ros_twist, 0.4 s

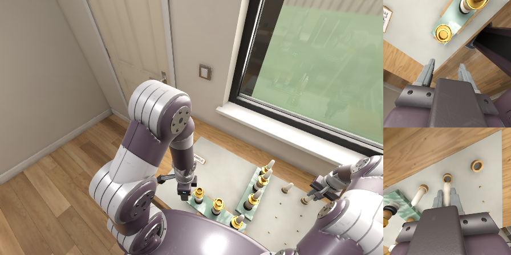R 463 -452 108, 0 0 -100, -51 -86 0, 18. L 251 130 219, -1 1 -100, -96 -26 0, 60. Base. Camera 19 23 897, 64 22 -74, 32 -95 0

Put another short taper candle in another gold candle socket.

right_twist: {linear: {x: -0.117, y: 0.147, z: 0.141}, angular: {x: 0.01, y: 0.00, z: 0.58}}
right_gripper: {position: 0.001}
left_twist: {linear: {x: -0.001, y: 0.001, z: 0.000}, angular: {x: 0.00, y: 0.00, z: 0.00}}
left_gripper: {position: 0.060}
cmd_vel: {linear: {x: 0.000, y: 0.000}, angular: {z: 0.000}}
